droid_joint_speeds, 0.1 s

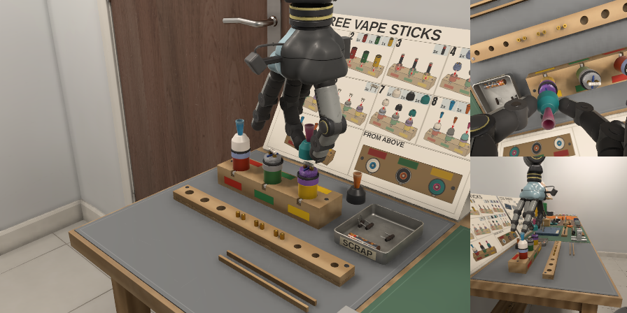R joints 9 35 28 108 -24 41 -46, 679 133 130, 1 0 -100, 21 98 1, 26, tips 0 -26 175, 30 108 170, 0 23 178, -30 99 174. Torso joints 498. Camera 145 -393 448, 54 73 -42, 79 -61 -3

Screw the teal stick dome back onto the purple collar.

[-0.01, 0.03, 0.00, -0.03, 0.00, 0.02, 0.00, 0.93, 0.000, 0.000, 0.000, 0.000, 0.000, 0.000, 0.000, 0.000, 0.000, 0.000, 0.000, 0.000, 0.000]
